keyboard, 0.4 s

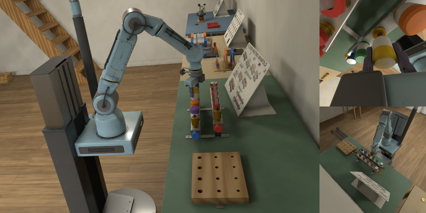R 115 620 1390, -1 100 1, -60 0 -80, 41. Base. Camera 1591, -5 44 90, 99 11 0

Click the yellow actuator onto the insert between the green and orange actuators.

> d2 f10 s1 x10
